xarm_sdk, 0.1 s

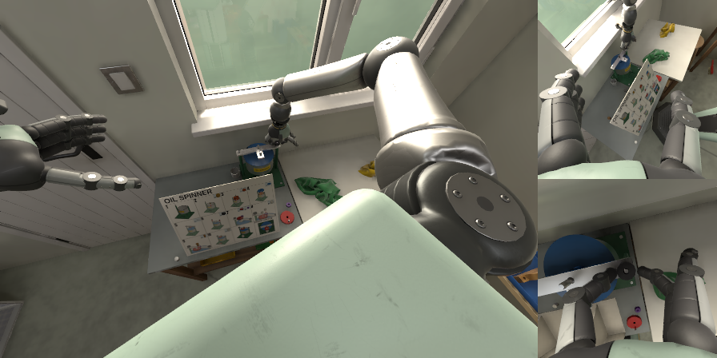R 610 -410 216, 23 -15 -96, -44 -90 4, 29, tips 0 -24 144, 23 82 144, 0 22 146, -23 88 140. L 457 87 586, 23 -78 -58, -97 -15 -18, 126, tips 0 76 145, 23 -74 147, 0 -74 147, -23 -74 147. Base. Camera 115 -38 838, 46 -30 -84, -54 -84 0
right.set_servo_cartesian([610.5, -410.2, 215.7, 177.6, -15.7, -25.6])
right.set_gripper_position(194)
right.move_thumb(0.0, -24.4, 144.3)
right.move_index(23.0, 82.2, 144.1)
right.move_middle(0.0, 22.2, 145.8)
right.move_ring(-23.0, 88.3, 140.0)
left.set_servo_cartesian([457.1, 86.7, 585.5, -163.2, -52.4, -94.8])
left.set_gripper_position(850)
left.move_thumb(0.0, 75.7, 144.9)
left.move_index(23.0, -74.1, 146.5)
left.move_middle(0.0, -74.1, 146.5)
left.move_ring(-23.0, -74.1, 146.5)
base.move(0.0, 0.0, 0.0)

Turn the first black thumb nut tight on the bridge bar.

right.set_servo_cartesian([611.5, -412.1, 213.0, 177.7, -15.6, -4.3])
right.set_gripper_position(199)
right.move_thumb(0.0, -23.4, 144.1)
right.move_index(23.0, 94.2, 136.1)
right.move_middle(0.0, 22.3, 145.7)
right.move_ring(-23.0, 97.2, 134.0)
left.set_servo_cartesian([457.0, 86.6, 585.5, -163.1, -52.3, -94.8])
base.move(0.0, 0.1, 0.0)
